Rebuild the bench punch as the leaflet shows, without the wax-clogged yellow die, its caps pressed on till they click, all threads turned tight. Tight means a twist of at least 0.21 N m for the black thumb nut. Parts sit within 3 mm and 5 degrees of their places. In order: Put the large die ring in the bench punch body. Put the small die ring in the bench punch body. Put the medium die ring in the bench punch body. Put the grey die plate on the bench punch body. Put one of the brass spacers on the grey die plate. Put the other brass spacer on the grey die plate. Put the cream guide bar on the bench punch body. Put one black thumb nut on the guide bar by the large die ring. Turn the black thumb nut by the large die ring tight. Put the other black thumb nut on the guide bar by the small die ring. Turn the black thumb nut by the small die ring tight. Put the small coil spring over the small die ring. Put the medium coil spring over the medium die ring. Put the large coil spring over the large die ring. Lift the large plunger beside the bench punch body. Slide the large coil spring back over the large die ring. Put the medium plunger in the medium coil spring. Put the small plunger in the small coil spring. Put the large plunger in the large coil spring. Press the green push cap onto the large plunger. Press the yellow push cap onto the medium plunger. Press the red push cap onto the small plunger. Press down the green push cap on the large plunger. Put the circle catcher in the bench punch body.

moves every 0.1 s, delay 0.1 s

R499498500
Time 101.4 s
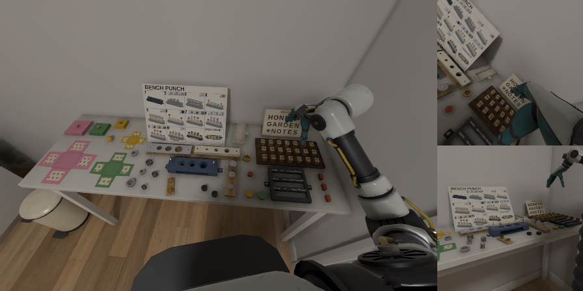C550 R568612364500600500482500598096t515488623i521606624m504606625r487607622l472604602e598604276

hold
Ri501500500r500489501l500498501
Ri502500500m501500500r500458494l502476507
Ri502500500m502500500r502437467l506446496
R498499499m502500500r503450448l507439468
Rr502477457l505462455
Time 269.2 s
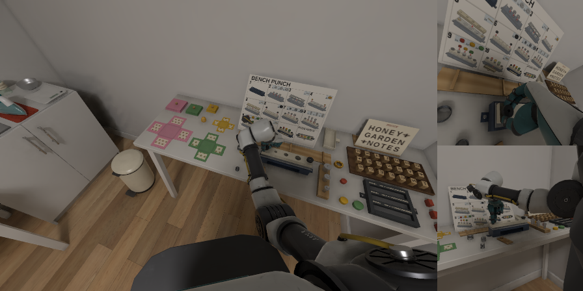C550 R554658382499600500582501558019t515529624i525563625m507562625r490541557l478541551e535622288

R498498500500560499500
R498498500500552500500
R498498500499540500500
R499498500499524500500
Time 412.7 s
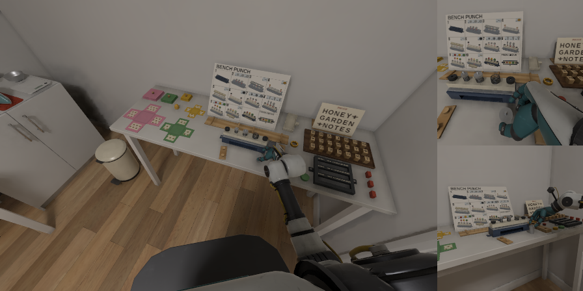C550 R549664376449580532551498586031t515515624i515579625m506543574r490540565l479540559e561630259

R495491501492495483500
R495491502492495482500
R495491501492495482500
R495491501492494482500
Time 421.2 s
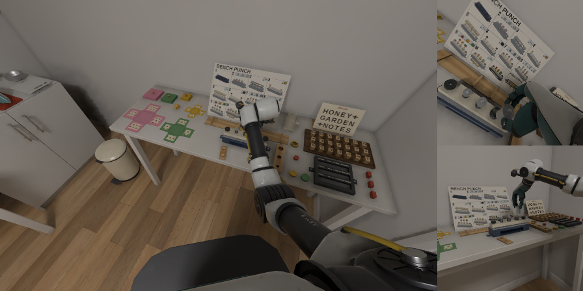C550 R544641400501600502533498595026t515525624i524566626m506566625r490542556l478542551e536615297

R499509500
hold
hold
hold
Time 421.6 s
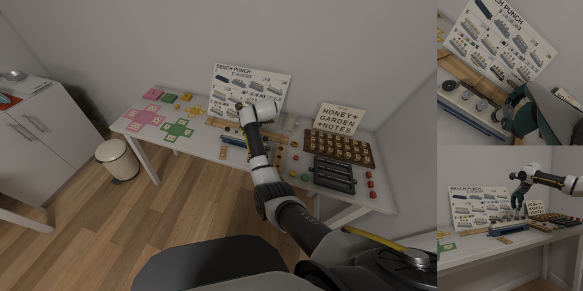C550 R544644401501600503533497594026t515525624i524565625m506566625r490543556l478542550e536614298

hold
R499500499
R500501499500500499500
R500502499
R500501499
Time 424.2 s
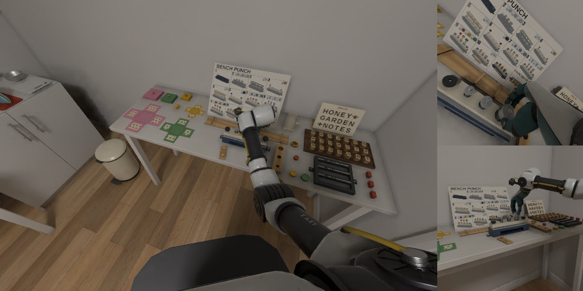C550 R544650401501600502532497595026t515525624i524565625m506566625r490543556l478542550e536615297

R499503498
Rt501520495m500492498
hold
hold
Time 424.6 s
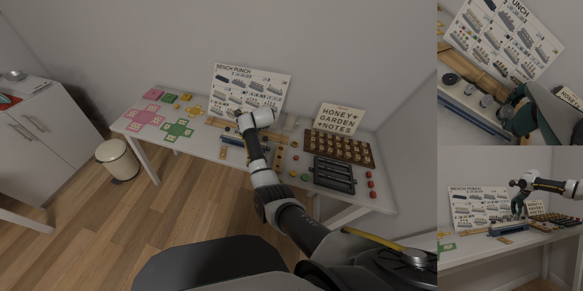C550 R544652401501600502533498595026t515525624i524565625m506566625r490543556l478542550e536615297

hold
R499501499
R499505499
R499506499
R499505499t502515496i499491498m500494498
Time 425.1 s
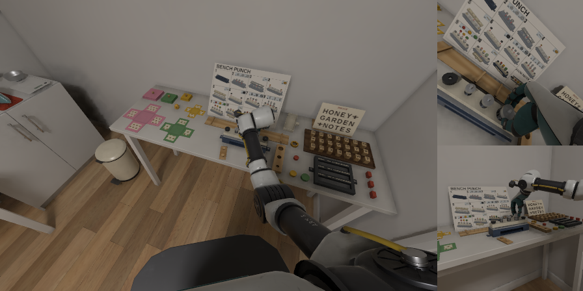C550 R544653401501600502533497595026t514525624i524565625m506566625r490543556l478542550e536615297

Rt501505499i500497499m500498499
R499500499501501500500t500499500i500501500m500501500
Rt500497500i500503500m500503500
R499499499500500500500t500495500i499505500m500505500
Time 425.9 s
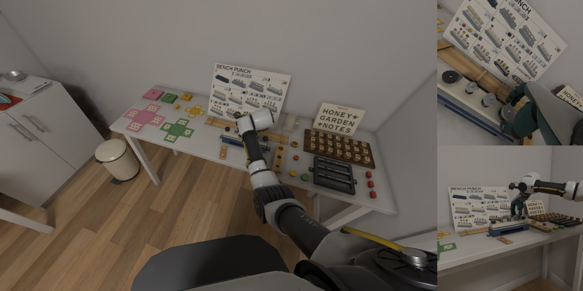C550 R544655401501600502533497594041t515518624i523574626m506574625r490542558l478540553e536615297

R514476485500502500500l500500502
R527479474500503500500r500500502l500500502
R537490464500504500500
R540501461500504500500r500500502
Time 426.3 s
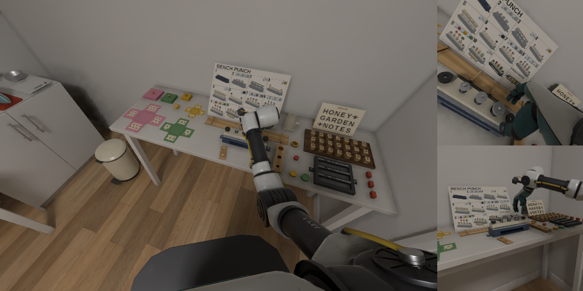C550 R549648397501600503535497594048t515516624i523578626m506579625r490541562l478540557e539618294

R542509459500504500500r500500502l501500502
R541510460500504500500
R542510459499504500500
R542510459499504500500r500499501
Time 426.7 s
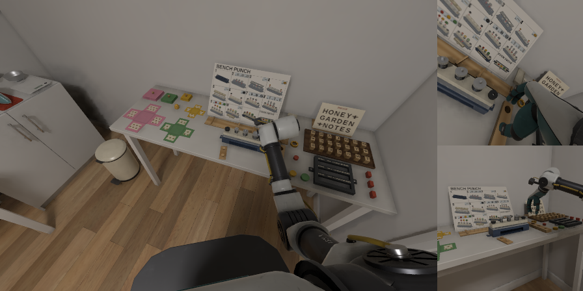C550 R564650383501600503540497592048t515515624i523578626m506579625r490541565l479539559e553625281

R542510460500504500500
R542511459500504500500
R541510460500504500500
R540511460500503500500
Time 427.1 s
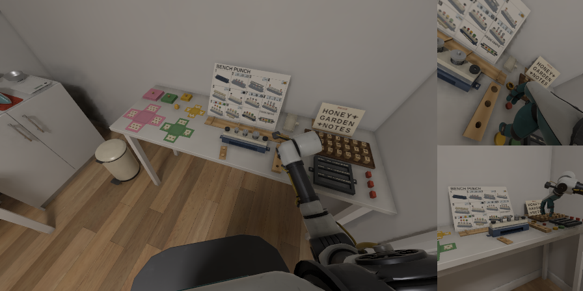C550 R581655368501600503544497590048t515515624i523578626m506579625r490540566l479539559e573625266

R537515464500503500500
R532519469499503500500
R519520481
R509518491500501500500
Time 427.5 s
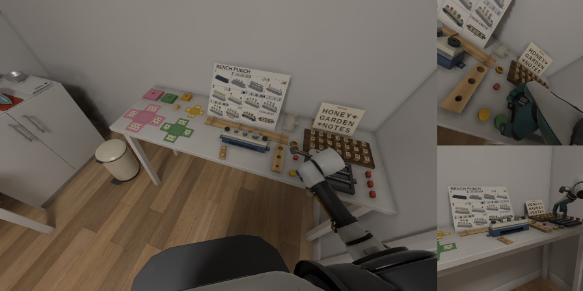C550 R595661355501600503548497588048t515515624i523578626m506579625r490540566l479539559e592616251

R501512498
R499506500
hold
hold
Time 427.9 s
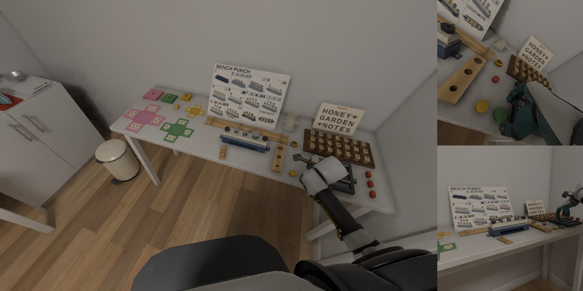C550 R597666352501600503549497587048t515515624i523578626m506579625r490540566l479539559e593616248

hold
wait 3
R499499501
hold
hold
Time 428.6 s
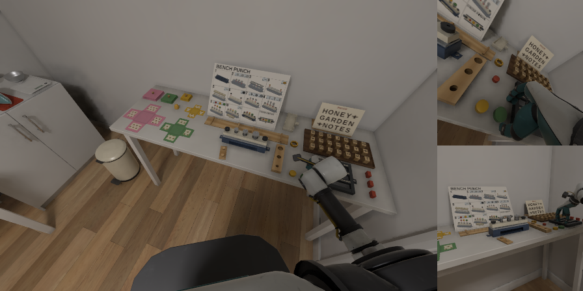C550 R597666352501600503549497587048t515515624i523578626m506579625r490540566l479539559e592616249

hold
R499507501
R500516501
R500522501
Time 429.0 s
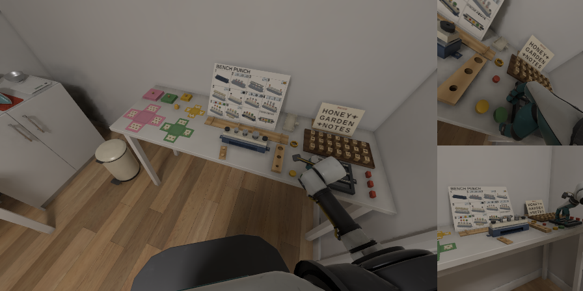C550 R597668353501600503549497587048t515515624i523578626m506579625r490540566l479539559e592617249

R500521501t500505500i500495500m500495500
R499513500
Rt500505500i500495500m500495500
Rt501505500i500494500m501495500
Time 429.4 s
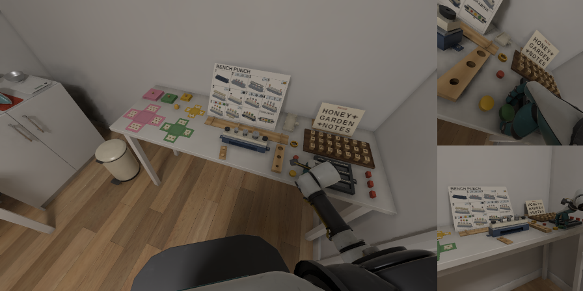C550 R598675353501600502549497587041t514518624i523574626m506575625r490540566l479539559e587620249

Ri500494500m501495500
Rt500505500i500494500m500495500
Rt500505500i500494500m500494500
Rt500501500i500499500m500497500
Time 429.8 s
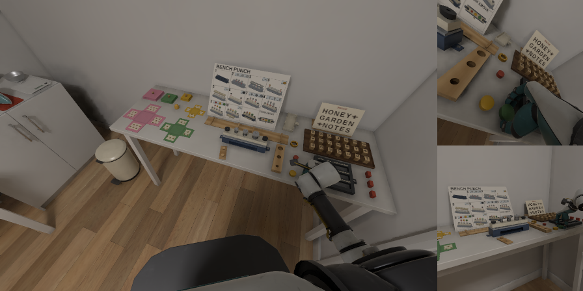C550 R598675353501600503549497587033t515520625i524568626m506569626r490540566l479539559e587620249

Rt501509498i500496498m500497498l500500499
Rt501517496i499493497m499494497r500500497l500500497
Rt502523494i499490497m499491496
Rr500500497
Ri499489498r500500497l501501498
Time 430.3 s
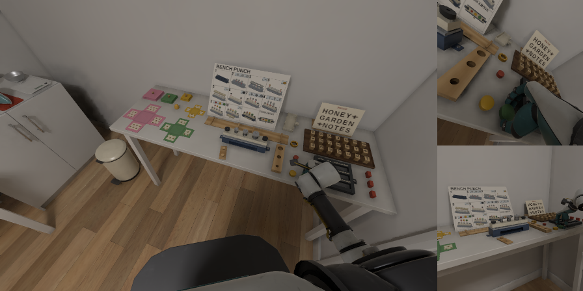C550 R598675353501600503549497587030t515522624i524567625m506568625r490540564l479540557e587620249

Rl501501498
Ri498489497r500500497l501501498
Rr500500497l500500498
hold
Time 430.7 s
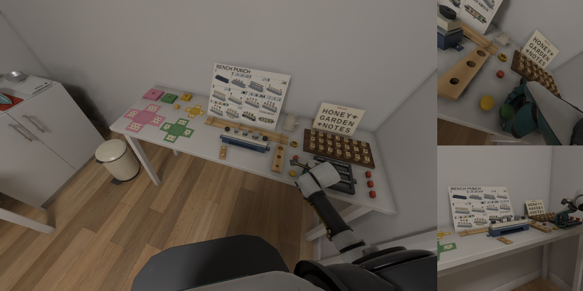C550 R598675353501600503549497587030t515523624i524567626m506568625r490540560l479541554e587620249

Rr500501497l500500498
R499498501
R497490502
R494480505r499501499l500501499
R483472515500499500500
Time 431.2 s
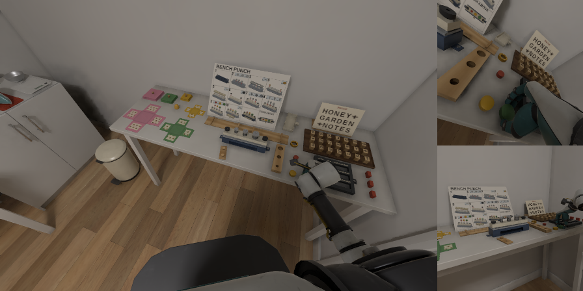C550 R597674353501600502549497587030t515523624i524567625m506568625r490541557l479541552e587620249

R471471526500498500500
R461473535500496500500r500502499
R458476537500496500500
R458477538500496500500
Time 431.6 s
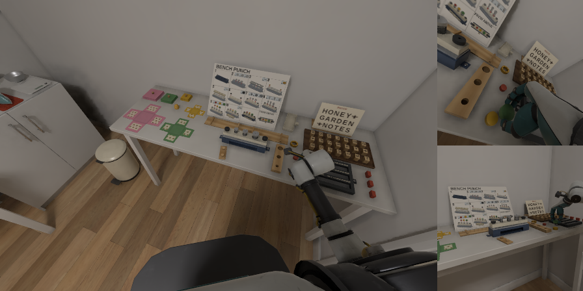C550 R588664361501600503547497588030t515523624i524567625m506568625r490542556l478542551e580623257

R458477538500496500500
R458477538500496499500
R458477537500496500500
R458477537500496500500
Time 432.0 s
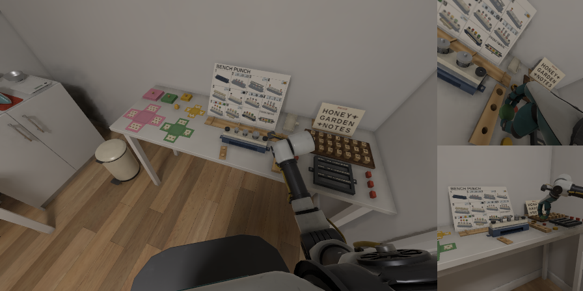C550 R573656375501600503542497591030t515523624i524567625m506568625r490543556l478542551e563626273

R459476537500496500500
R458477537500496500500
R458478536501496500500
R459482535501496500500
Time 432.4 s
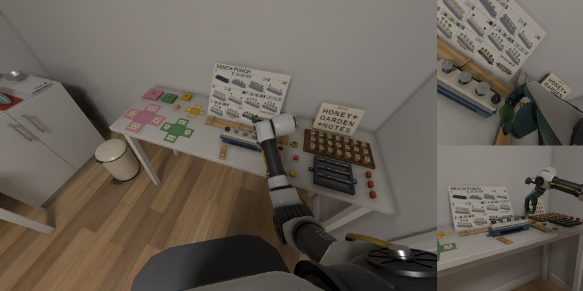C550 R558648389501600502537498593030t515523624i524567625m506568625r490543556l478542551e547622288

R464489531501497500500
R476500521
R488509509
R497510501
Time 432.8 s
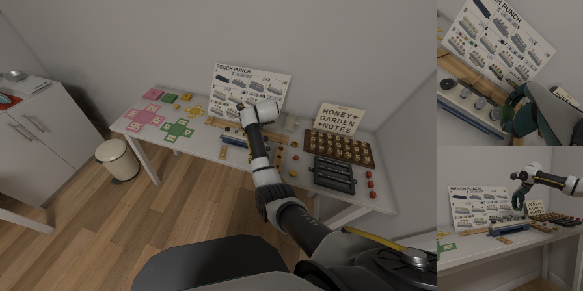C550 R545644401501600503533497594030t515523624i524567625m506568625r490543556l478542551e536615298

R499505499
hold
hold
hold
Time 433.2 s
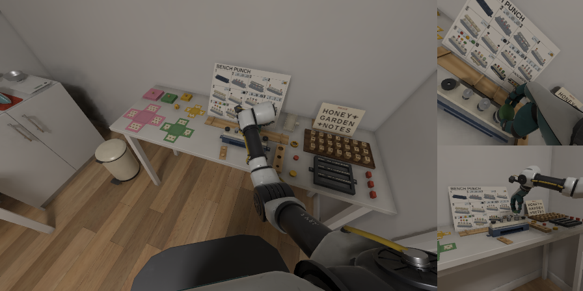C550 R544648401501600503533497594030t515523624i524567625m506568625r490543556l478542551e535615298

hold
hold
R500498498t501520495i498488497m501491497
R500498497
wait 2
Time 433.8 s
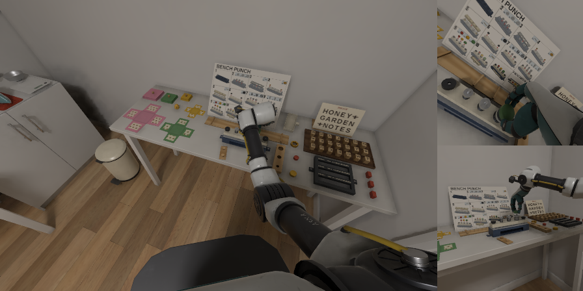C550 R544648401501600503533497594030t514522624i524567626m507568625r490543556l478542551e536615298

hold
R499500499499499498500
R499501500499499497500
R498502500500500497500
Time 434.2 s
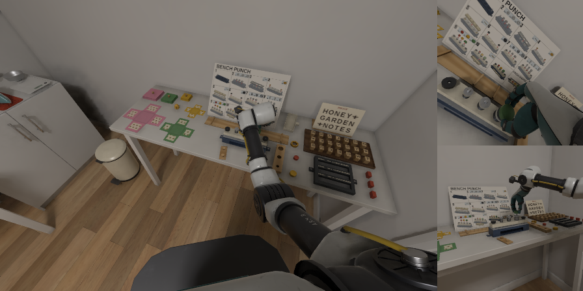C550 R544648401502600502533497594030t514522624i524567626m507568625r490543556l478542551e536615298

R499502499
R499502499
R500502499
R499501499
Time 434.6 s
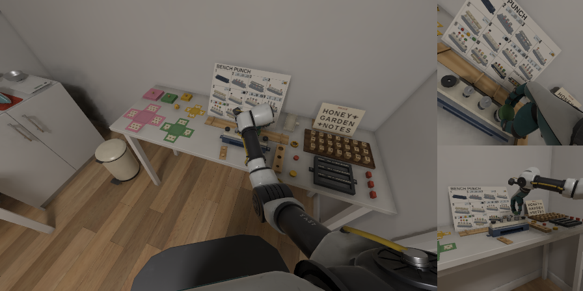C550 R544650401504600503533496594030t514522624i524567626m507568625r490543556l478542551e535615297

R499501499
hold
hold
hold
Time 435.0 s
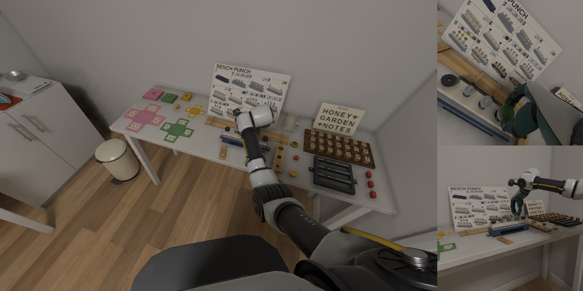C550 R544651401504600503533496594030t514522624i524567626m507568625r490543556l478542551e535615297

R499502498t503525493i498486496m499489497
R499506498t505537486i497480493m499483494r500500501
R500509498t506541483i497478492m499481492
R499510498t506542482i497477491m499480491
R500510498r500500499
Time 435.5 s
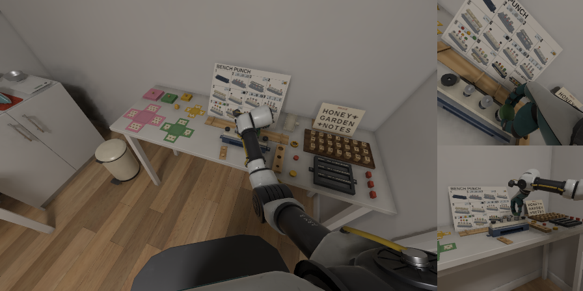C550 R544652402504600503533496594029t514523624i523567625m507568625r490543556l478542551e535615297

R499508498m498480492
R500504498
R499499498
R500495499
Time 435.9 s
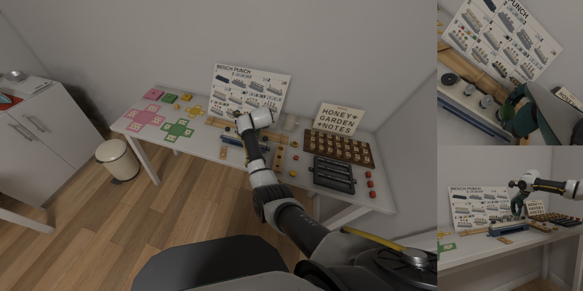C550 R544652402504600504533495594028t515524624i523566625m505567625r490543556l478542551e535615298

R499492499
R499491499
hold
R499495498
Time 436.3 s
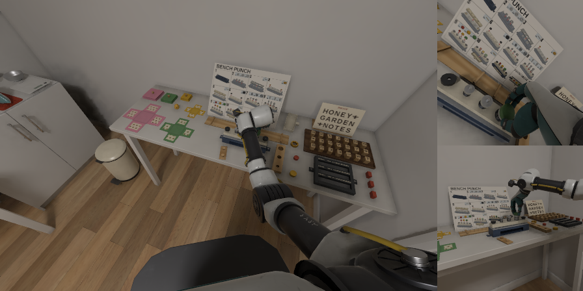C550 R544651401504600502533497594028t515523624i523566625m505567625r490543556l478542551e535615297

hold
hold
hold
R499500499
R499501499t503532488i498482494m500485494
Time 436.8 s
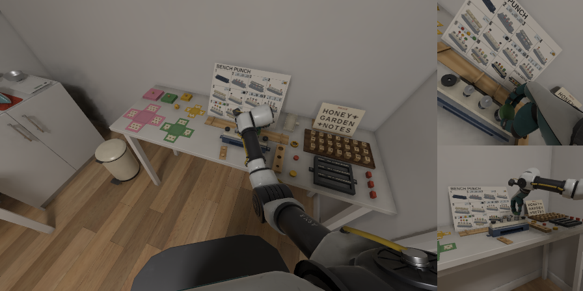C550 R544650401504600503533496594028t515523624i523566625m505567625r490543556l478542551e535615297

R499501499t501512498i499494499m500495499
Rt500499500i500501500m500501500
Rt500497500i500503500m500503500
Rt500496499i500505499m500505499
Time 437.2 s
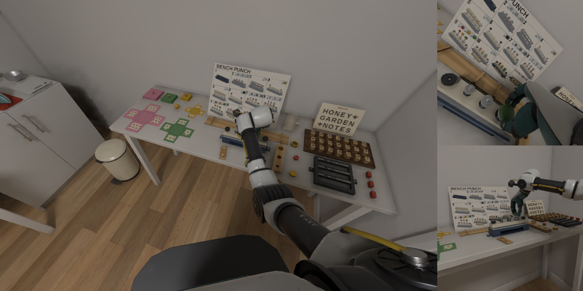C550 R544651401504600503533496594032t515521625i523568626m505568625r490543556l478542551e535615297

Rt500494500i500509500m500509500r500500503l500499501
R500497499t500496500i500506500m501506500r500499504l500498505
R500489498t500499500r500498507l500499504
R503480495t500501500r500499504l500499503
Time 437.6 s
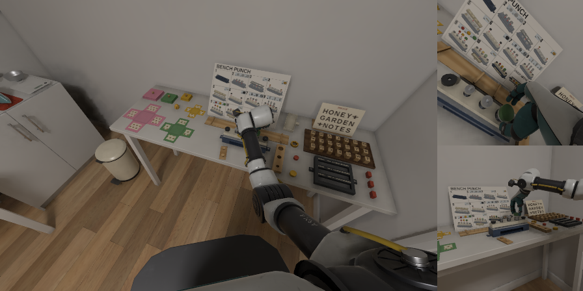C550 R544651401504600503533496594045t515516624i523576625m506576625r490542559l478540554e535615297

R513477484t500502500r500501503l500500502
R525483471r500500502
R534497461l501500502
R537507457500500501500r500500502
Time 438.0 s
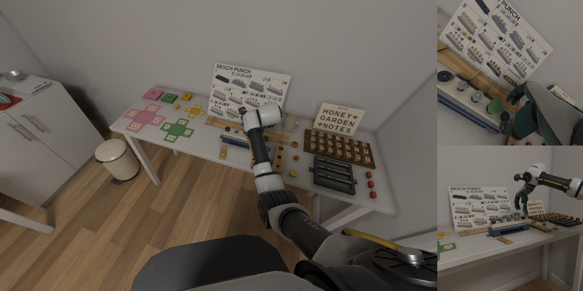C550 R550644394504600503533496594043t515517624i523576625m506576625r490541564l478540557e539618294

R538515456r500500502l500500502
R537515457r500499501l500500502
R537516457500500501500r500499501
R537515458
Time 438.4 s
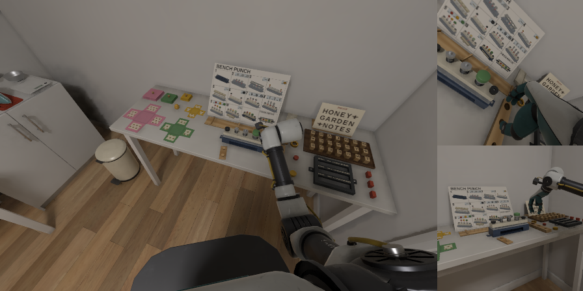C550 R565650379503600503533496594043t515518624i523576625m506576625r490541566l478539559e553626280

R537516457
R536516458
R533520462500500501500
R528523468
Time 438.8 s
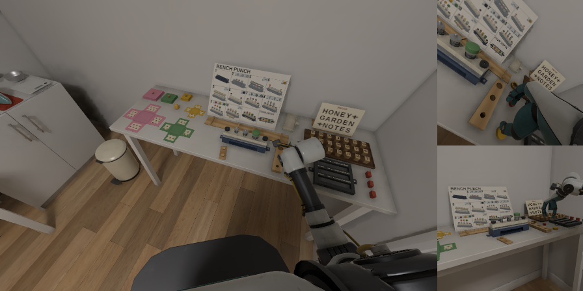C550 R579657364502600504533496594043t515518624i523576625m506576625r490540566l478539560e573626262

R517523480
R507519491
R501512498
R499506500
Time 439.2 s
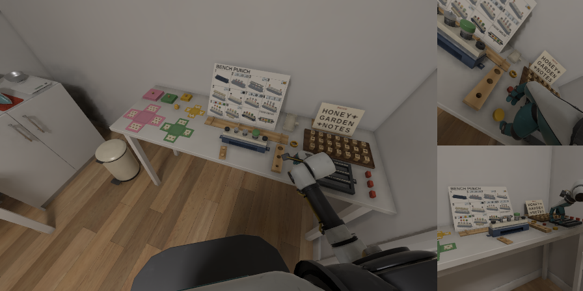C550 R585665357501600504533496594043t515518624i523576625m506576625r490540566l478539560e584622252

hold
hold
hold
hold
hold
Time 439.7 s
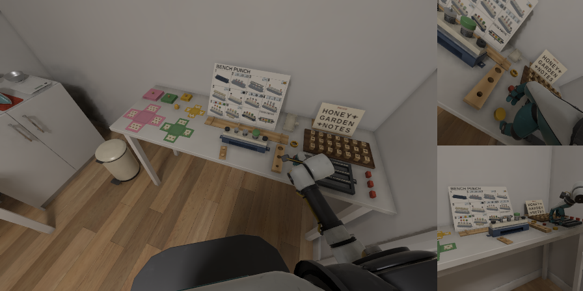C550 R585666357501600504533496594043t515518624i523576625m506576625r490540566l478539560e583622252

R498499501
hold
hold
hold
R499508501
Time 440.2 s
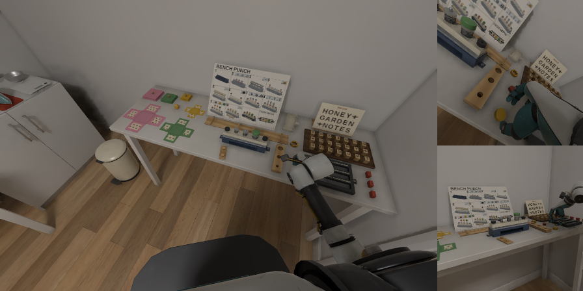C550 R585666357501600504533496594043t515518624i523576625m506576625r490540566l478539560e583623252

R499517502
R499522502
R499519502t500505500i500495500m500495500
R499512501
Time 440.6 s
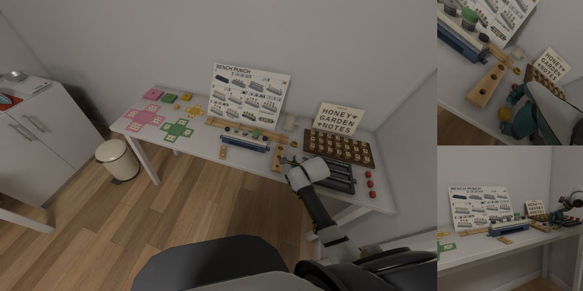C550 R585672358501600503533496594043t515518624i523576625m506576625r490540566l478539560e580624252

Ri500495500
Rt500504500i500495500m500495500
Ri500495500
Rt500504500i500495500m500496500
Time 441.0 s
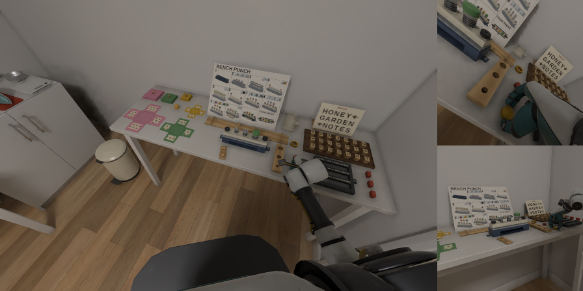C550 R585675358501600503533496594031t515522624i523569625m506569625r490540566l478539560e578625253

Rt500505500i500495500m500495500
Rt500505500i500495500
Rt500501500i500499500m500498500
Rt501508498i500497499m500498499r500500499l501500499
Rt501516496i499493498m500494498r500500497l501500497
